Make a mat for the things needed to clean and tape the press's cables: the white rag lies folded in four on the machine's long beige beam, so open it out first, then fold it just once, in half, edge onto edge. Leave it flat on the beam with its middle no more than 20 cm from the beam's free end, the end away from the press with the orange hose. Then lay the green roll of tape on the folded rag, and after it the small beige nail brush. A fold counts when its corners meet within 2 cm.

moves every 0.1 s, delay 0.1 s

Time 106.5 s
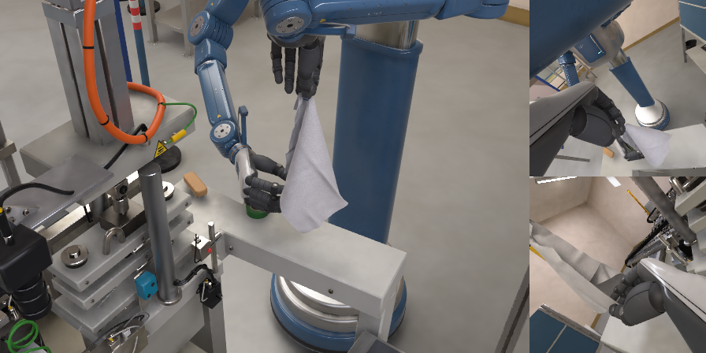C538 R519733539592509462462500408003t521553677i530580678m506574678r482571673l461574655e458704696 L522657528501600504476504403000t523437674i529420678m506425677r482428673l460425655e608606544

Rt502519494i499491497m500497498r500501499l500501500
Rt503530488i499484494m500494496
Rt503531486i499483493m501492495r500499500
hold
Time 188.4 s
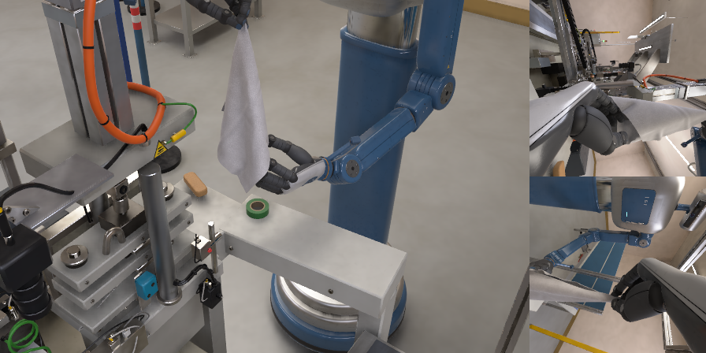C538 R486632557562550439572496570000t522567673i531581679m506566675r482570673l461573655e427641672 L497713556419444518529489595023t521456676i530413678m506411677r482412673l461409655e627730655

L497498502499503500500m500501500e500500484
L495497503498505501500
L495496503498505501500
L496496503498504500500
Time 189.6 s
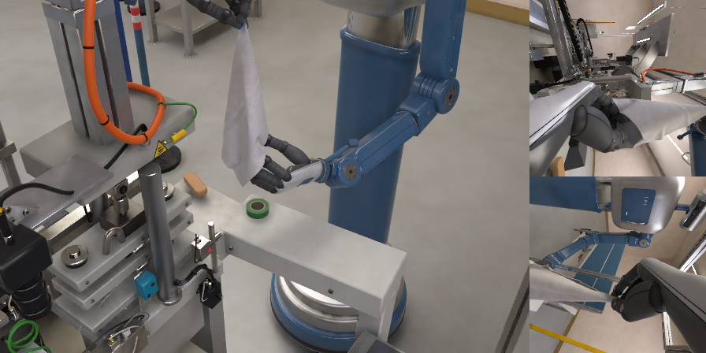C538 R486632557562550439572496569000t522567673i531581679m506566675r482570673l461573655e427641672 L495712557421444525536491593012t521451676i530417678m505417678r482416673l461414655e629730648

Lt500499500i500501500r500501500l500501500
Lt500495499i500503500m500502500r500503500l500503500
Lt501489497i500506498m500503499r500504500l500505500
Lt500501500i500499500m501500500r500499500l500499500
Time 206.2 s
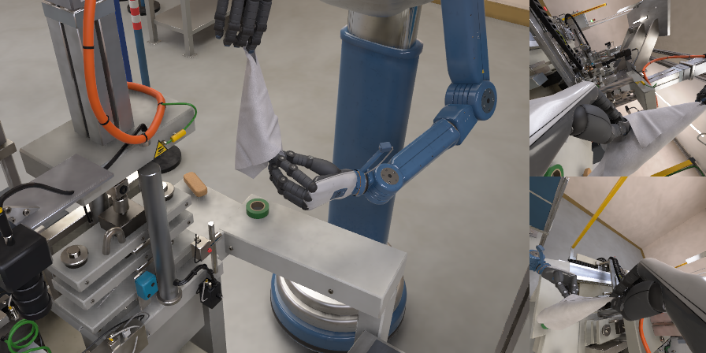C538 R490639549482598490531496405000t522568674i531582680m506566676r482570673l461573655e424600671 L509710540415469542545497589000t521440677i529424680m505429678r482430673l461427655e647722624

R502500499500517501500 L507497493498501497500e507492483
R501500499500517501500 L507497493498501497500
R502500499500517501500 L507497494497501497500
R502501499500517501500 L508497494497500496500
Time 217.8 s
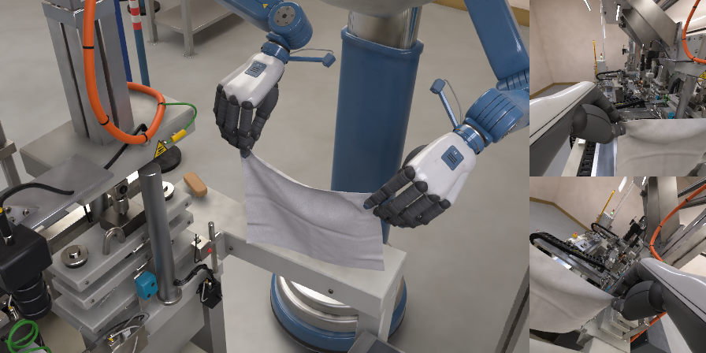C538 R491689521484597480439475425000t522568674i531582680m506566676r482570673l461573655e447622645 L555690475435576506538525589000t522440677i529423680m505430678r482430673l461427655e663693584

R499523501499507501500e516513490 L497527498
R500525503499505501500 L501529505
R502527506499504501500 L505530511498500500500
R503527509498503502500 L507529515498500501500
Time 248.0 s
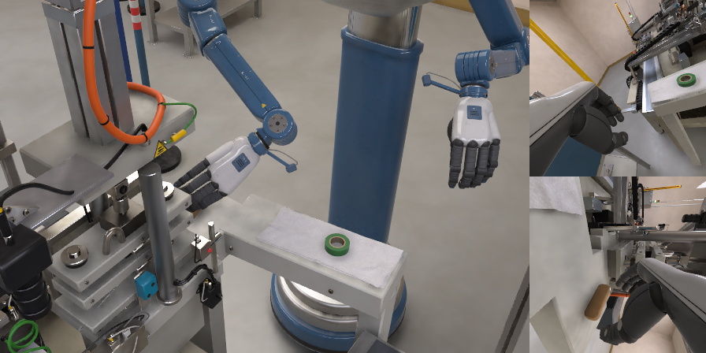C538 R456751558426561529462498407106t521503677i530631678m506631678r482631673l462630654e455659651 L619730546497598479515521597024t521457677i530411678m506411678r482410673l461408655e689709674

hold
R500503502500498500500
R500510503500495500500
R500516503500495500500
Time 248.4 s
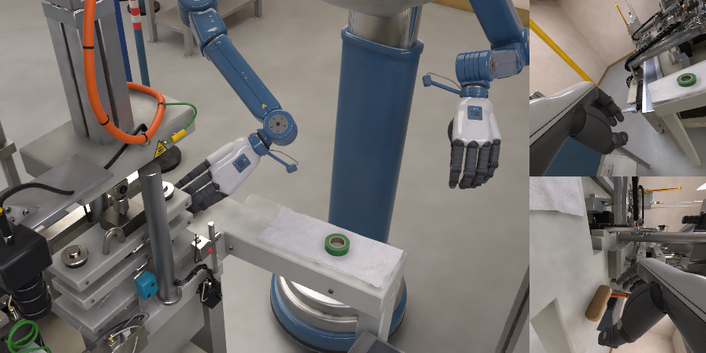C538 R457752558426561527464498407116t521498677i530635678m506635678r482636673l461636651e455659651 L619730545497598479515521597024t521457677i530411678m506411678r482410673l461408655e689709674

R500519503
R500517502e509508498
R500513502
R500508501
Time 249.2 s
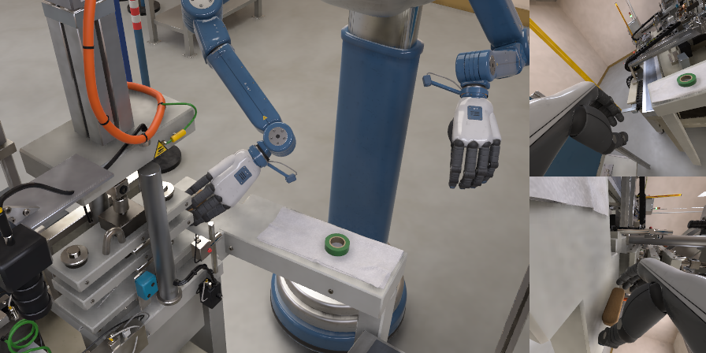C538 R457762558425561525467498406116t521498677i530635678m506635678r482636673l461636651e458664651 L619730545497598479515521597024t521457677i530411678m506411678r482410673l461408655e689709674

Ri500501500
Rt500503500i500498500m500497500r500497500l500497501
R500499501t500505500i500497500m500496500r500496500
hold
Rt501500500i500501500m500500499
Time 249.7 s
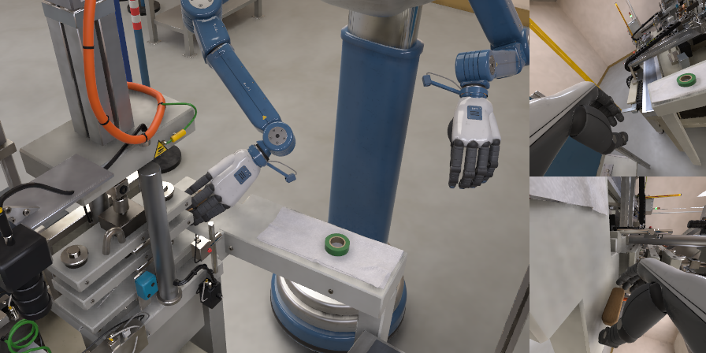C538 R457762558425561525467498406111t521500677i530633678m506633678r482633673l461634652e458664651 L619730546497598479515521597024t521457677i530411678m506411678r482410673l461408655e689709674

Rt500504500i500499500m500499500
Rt500501500i500500499m500499500r500499500
Rt500504500i500497500m500495500r500496500l500497502
Rt500503500i500496500m500495500r500496500l500496502
Ri500494500r500496500
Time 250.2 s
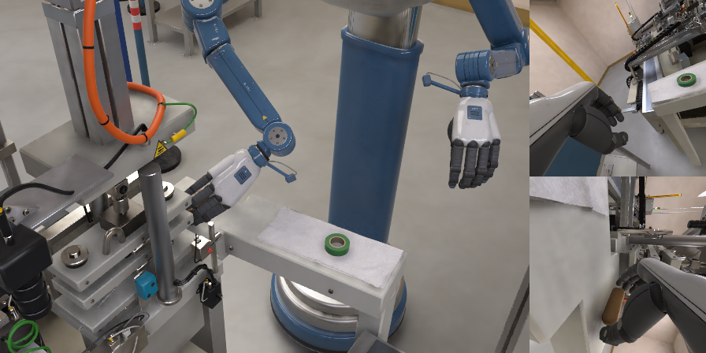C538 R457762558425561525467498406104t522505677i530631678m506629678r482629673l461632653e458664651 L619730546497598479515521597024t521457677i530411678m506411678r482410673l461408655e689709674

Ri500496500
Rt500503500i499500500m500499500r500499500
Rt500499500i500499500
Rt500502500i500496500m500496500r500497500l500496501
Rt500504500m500495500r500495500l500495501
Rt500504500i500495500
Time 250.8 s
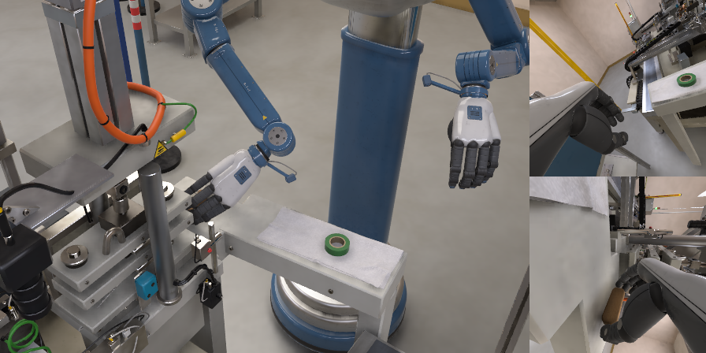C538 R457762558425561525467498406097t522507677i530626678m506625678r482626673l461628655e458664651 L619730546497598479515521597024t521457677i530411678m506411678r482410673l461408655e689709674

Rt499500500i500499500m500499500r500497500
Rt500504500i500498500m500499500r500496500l500496500
Rt500509500i500496500m500498500r500496500
Rt501513500i500494500m500497500
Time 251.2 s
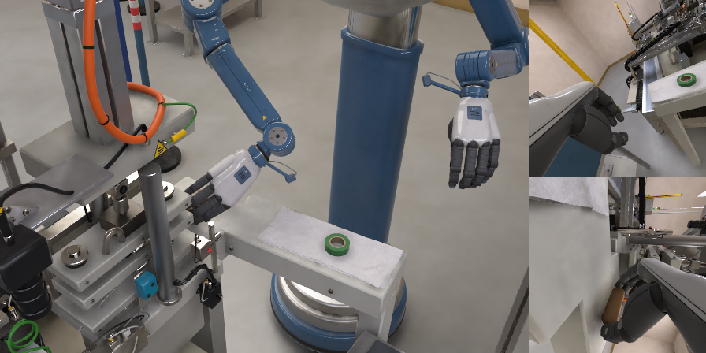C538 R457762558425561525467498406091t521510677i530623678m506622678r482620673l461622655e458664651 L619730546497598479515521597024t521457677i530411678m506411678r482410673l461408655e689709674

hold
Rt500512500i500492500m500495499r500498500l500499500
Ri500491500
Rr500498500l500499500
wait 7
R500496502
R500492502
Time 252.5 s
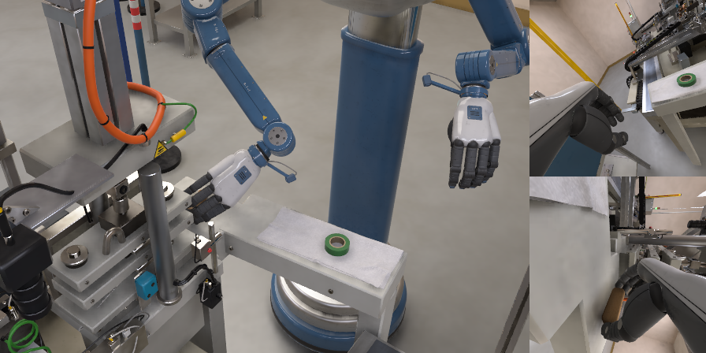C538 R457762558425561525467498406089t521512677i530622678m506621678r482616673l461619655e458664651 L619730546497598479515521597024t521457677i530411678m506411678r482410673l461408655e689709674

R502486503
R506480505
R507482505
R504490504500500500500
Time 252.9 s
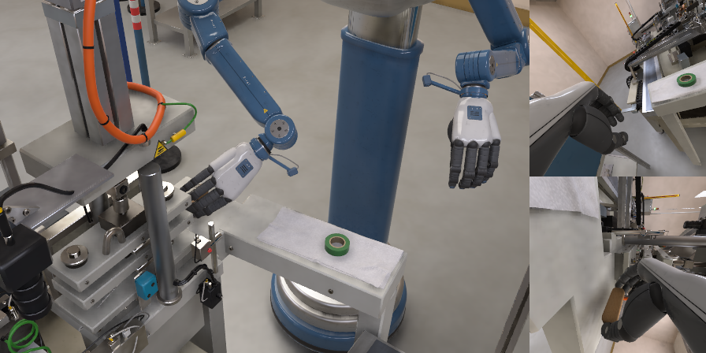C538 R458756559425562524468498405089t521512677i530622678m506621678r482616673l461619655e455662652 L619730546497598479515521597024t521457677i530411678m506411678r482410673l461408655e689709674

hold
hold
Rt501512500i499492500
hold
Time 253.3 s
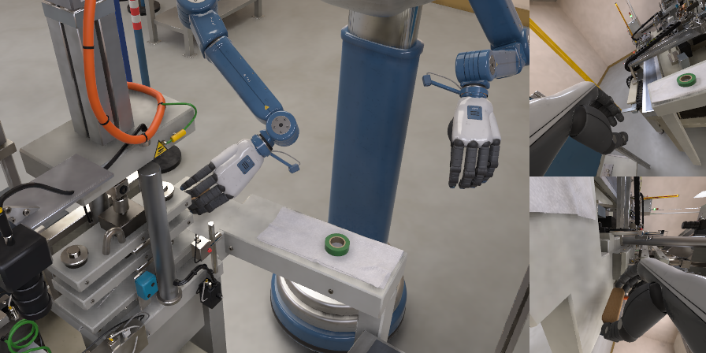C538 R459755559425562524468498405089t521512677i530622678m506621678r482616673l461619655e454661652 L619730546497598479515521597024t521457677i530411678m506411678r482410673l461408655e689709674

R501498502500500498500
R505494502497500492500e491494504
R510489502495500486500
R514486501494500483500
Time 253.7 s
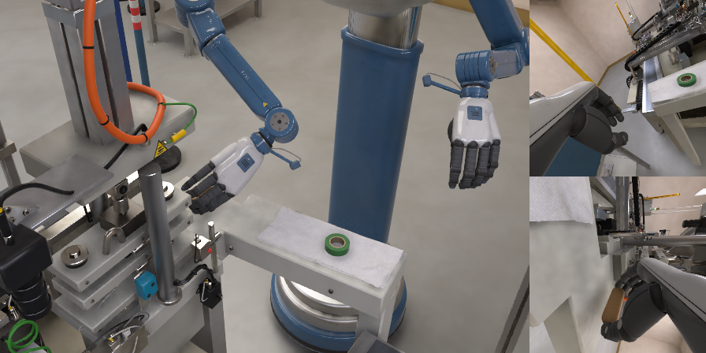C538 R461754559430567523468498405089t522512677i530623678m505621678r482616673l461619655e453660653 L619730545497598479515521597024t521457677i530411678m506411678r482410673l461408655e689709674

R518487500494500482500
R523487497494500481500
R528487495494500482500e490499509
R533488492494500482500e495501505
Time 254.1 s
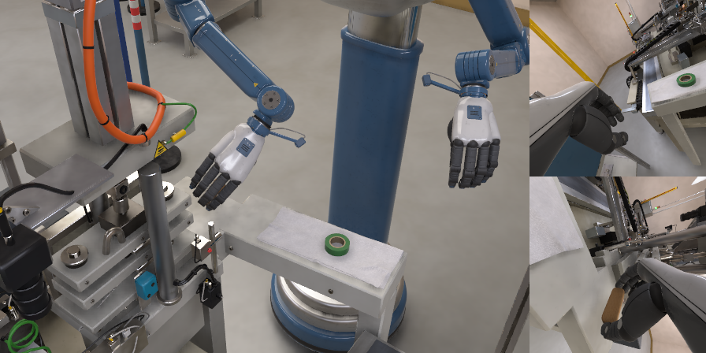C538 R470750557449585516468498405089t522512677i530623678m505621678r482616673l461619655e445658659 L619729546497598479515521597024t521457677i530411678m506411678r482410673l461408655e689709674

R536489489494500482500e498504505
R539491487493500482500e502507503
R540492486493500482500e505509501
R541495485493500481500e507512501
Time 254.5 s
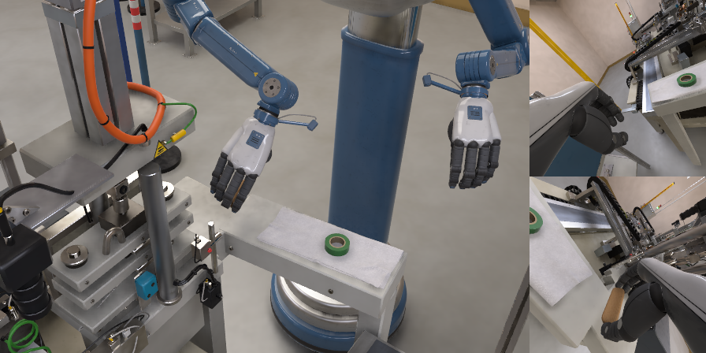C538 R487746551472596507468498405089t522512677i530623678m505621678r482616673l461619655e443660661 L619730545497598479515521597024t521457677i530411678m506411678r482410673l461408655e690709674

R540497485494500481500e509515501
R538499485493500482500e509516501
R536502485493500482500e509518503
R532505486493500482500e509520506
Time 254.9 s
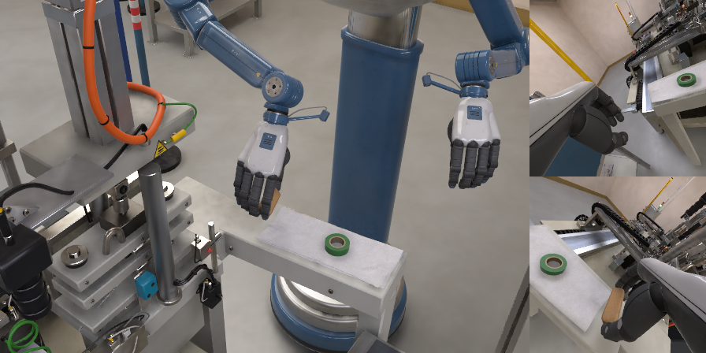C538 R505746543498600499467499405089t522512677i530623678m505621678r482616673l461619655e447665661 L619730546497598479515521597024t521457677i530411678m506411678r482410673l461408655e689709674

R528507488493500481500e508521508
R523509490492500481500e506522512
R517512493492500482500e505523514
R512513496492500482500e504523516
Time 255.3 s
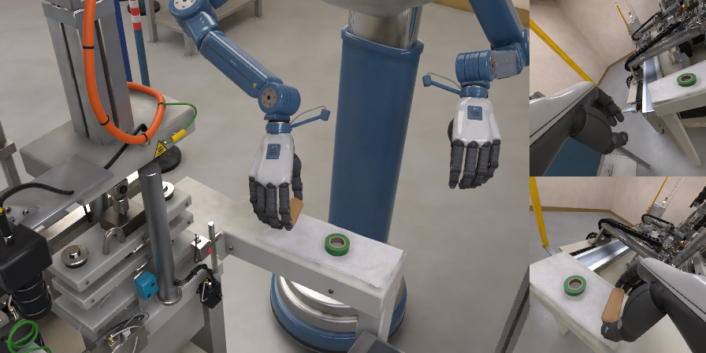C538 R518749537524597491468499405089t522512677i530623678m505621678r482616673l461619655e450673664 L619730545497598479515521597024t521457677i530411678m506411678r482410673l461408655e689709674

R507513498493501483500
R504512499495501488500
R502511500497501493500
R502506501
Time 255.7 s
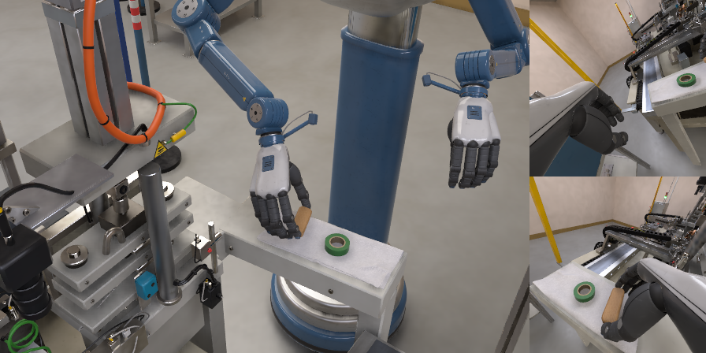C538 R522755535542589484468499405089t522512677i530623678m505621678r482616673l461619655e451680670 L619730546497598479515521597024t521457677i530411678m506411678r482410673l461408655e689709674

hold
R500499502499500500500
hold
hold
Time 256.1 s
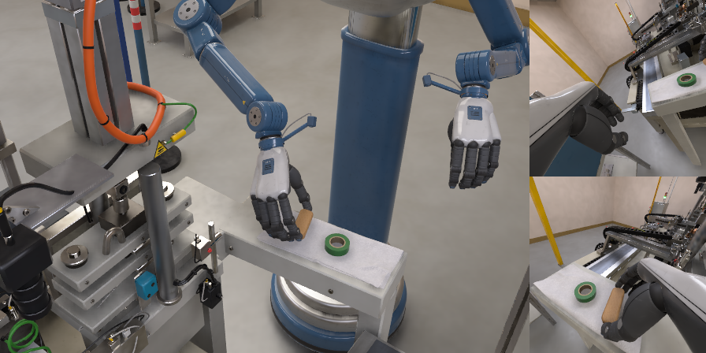C538 R522756535544588483468498405089t522512677i530623678m505621678r482616673l461619655e451682671 L619730545497598479515521597024t521457677i530411678m506411678r482410673l461408655e689709673

R499501502
R500504502
R500504502
R501502501
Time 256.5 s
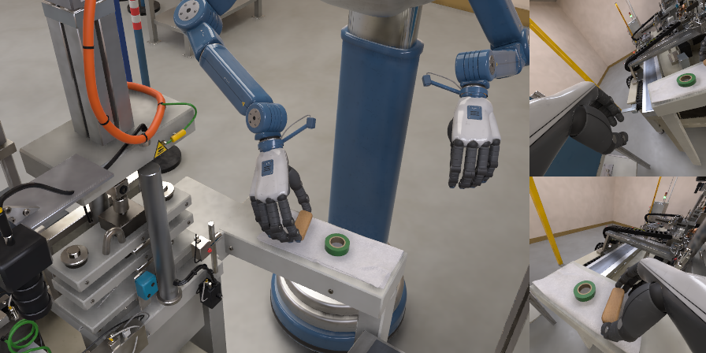C538 R522758535544588483468498405089t522512677i530623678m505621678r482616673l461619655e452683671 L619730546497598479515521597024t521457677i530411678m506411678r482410673l461408655e689709673

hold
Rt500509500i500494500m501497500
Rt500503500i500498500m500499500
Rt500499500i500501500m500501500
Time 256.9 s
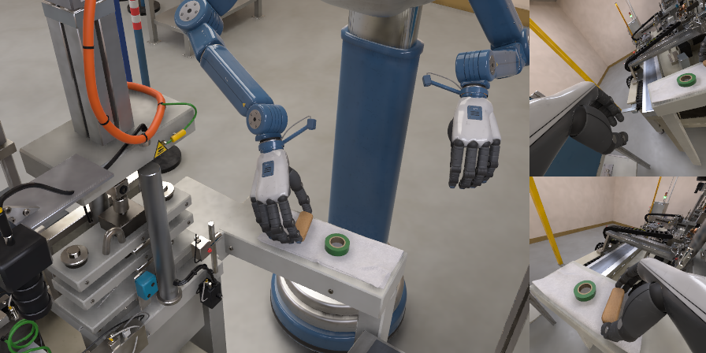C538 R522758535544588483468498405089t522511677i530623678m506621678r482616673l461619655e452683671 L619730546497598479515521597024t521457677i530411678m506411678r482410673l461408655e689709673

Rr500501500l500501500
Rt500499500i500501500m500501500r500502500l500502500
Rt500499500i500501500m500501500l500502500
Rt500497500i500503500m500503500r500504500l500503500
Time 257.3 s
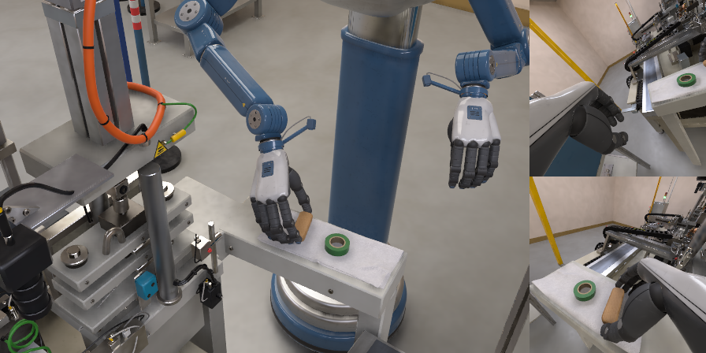C538 R522758535544588483468498405092t522510677i530624678m505622678r482617673l461621655e452683671 L619730546497598479515521597024t521457677i530411678m506411678r482410673l461408655e689709673

Rt500493500i500507500m500508500r500509500l501505500
Rt500493500m500508500r500513500l501508499
Rl500506498
Rl499506498
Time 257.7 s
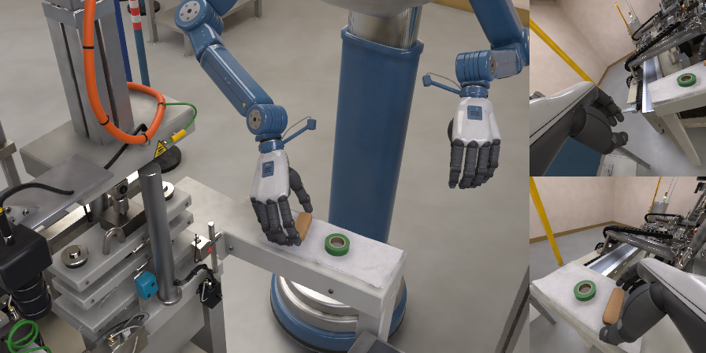C538 R522758535544588483468498405106t522503677i530631678m505630678r482629673l462628654e452683671 L619730546497598479515521597024t521457677i530411678m506411678r482410673l461408655e689709673

Rl499506498
Rr500501500
hold
hold
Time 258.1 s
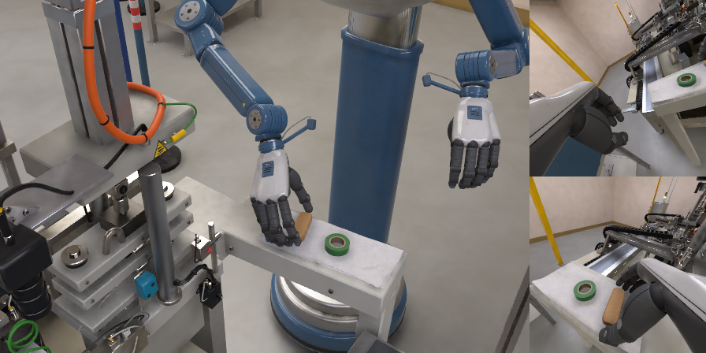C538 R522758535544588483468498405108t521502677i530631678m505631678r482632673l461634653e452683671 L619730546497598479515521597024t521457677i530411678m506411678r482410673l461408655e689709673

hold
R500492502
R500484502
R499474502e492488496
R500469503e491485495
R500467505500500503500e491485495
